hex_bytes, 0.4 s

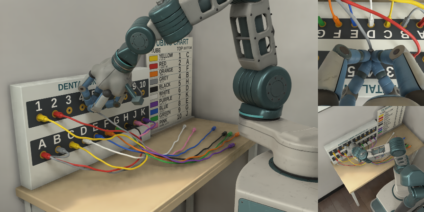R -184 190 856, -57 71 42, -82 -49 -28, 5, tips 0 -15 155, 13 0 156, 0 9 153, -8 0 153. Camera 1212, 0 23 97, 100 1 0

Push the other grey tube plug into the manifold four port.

7CE83E8518A68A37F8FFF800800800800800800800800800800800800
